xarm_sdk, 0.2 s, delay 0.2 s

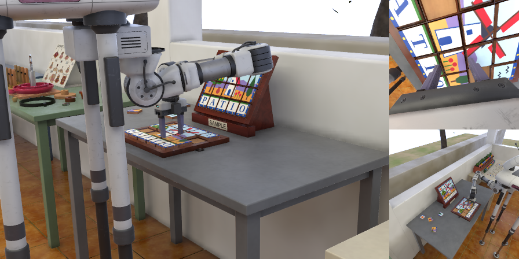R 419 291 47, 1 1 -100, 97 25 1, 65. Base. Camera -146 -1365 512, 36 90 -25, 93 -37 -3
arm.set_servo_cartesian([418.7, 290.5, 47.0, 179.5, -0.2, 104.8])
arm.set_gripper_position(504)
base.move(0.0, 0.0, 0.0)

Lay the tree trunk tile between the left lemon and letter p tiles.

arm.set_servo_cartesian([418.7, 290.4, 47.7, 179.5, -0.3, 104.8])
base.move(-1.1, 2.9, 0.1)
